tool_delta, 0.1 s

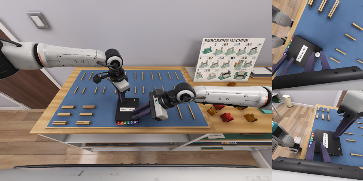R -6 445 209, -71 70 0, -1 0 100, 20. L -85 446 310, 0 100 0, -61 0 79, 21. Base. Head 0 50. Camera 1355, 0 77 64, 100 0 0

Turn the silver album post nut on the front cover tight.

R497499501500499500500 L499501500500500500515 B500500500 E501500
